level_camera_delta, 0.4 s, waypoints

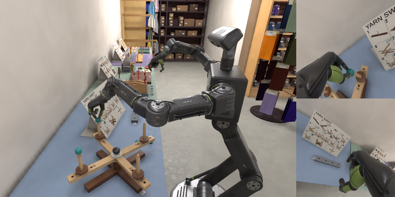R 63 397 1351, -1 100 -1, -97 -1 26, 39, tips 15 10 115, 15 84 115, 6 43 74, -10 41 66, -21 39 60. L -268 519 893, -2 100 0, 100 2 0, 1, tips 15 -35 125, 16 -58 126, 6 -43 75, -10 -40 67, -21 -39 59. Base. Camera 772, 1 42 91, 100 -1 0

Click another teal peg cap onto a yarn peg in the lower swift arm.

R500500500500500500501t500501499i500500500m500500500l500500500 L498516503500500500499t500500500i500500500m500500500r500500500l501501499 B500500500
